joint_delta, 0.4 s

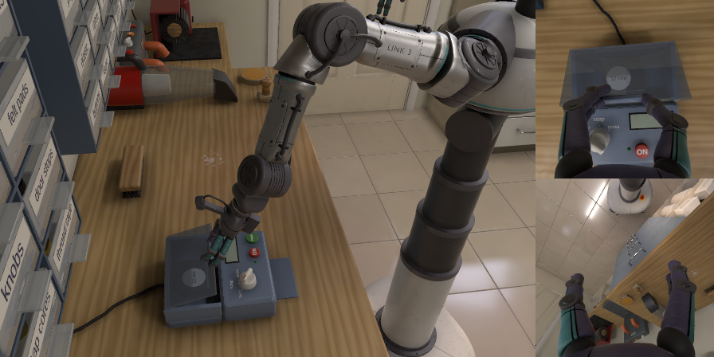R joints 159 17 48 111 -29 -69 -34, 254 -64 324, 0 0 -100, 0 100 0, 83, tips 0 -50 96, 8 49 97, -8 49 97. L joints 124 41 -46 92 110 -25 -29, 243 551 94, 36 37 -86, 60 -79 -8, 34, tips 0 23 96, 8 -19 97, -8 -25 97. Torso joints 407. Camera -146 927 697, 45 -62 -64, -80 -60 2

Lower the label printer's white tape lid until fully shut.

L441512531495580478436484t500496499i500501499m500505500
